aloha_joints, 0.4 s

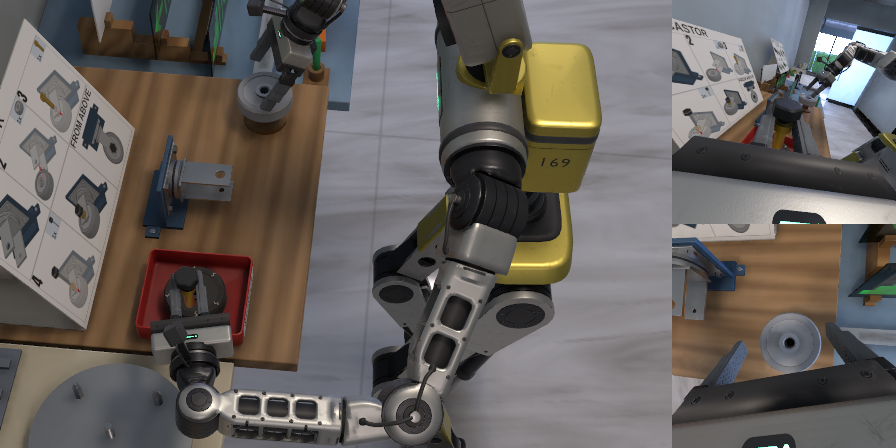R joints 115 63 -123 138 -119 62 71, 395 -197 110, 48 11 -87, 21 -98 -1, 110. L joints 28 55 -19 77 146 -80 96, 475 274 184, 17 -98 0, -98 -17 0, 23. Torso joints 410. Base. Camera 273 1144 1576, -1 -58 -82, -100 -3 3
[0.494, 0.954, -0.324, 1.344, 2.542, -1.401, 1.673, 0.21, 2.000, 1.096, -2.140, 2.415, -2.085, 1.081, 1.243, 1.00, 0.410, 0.000, 0.000, 0.000]

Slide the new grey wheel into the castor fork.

[0.495, 0.954, -0.324, 1.343, 2.542, -1.400, 1.673, 0.12, 2.001, 1.105, -2.142, 2.417, -2.083, 1.085, 1.234, 1.00, 0.410, 0.000, 0.000, 0.000]
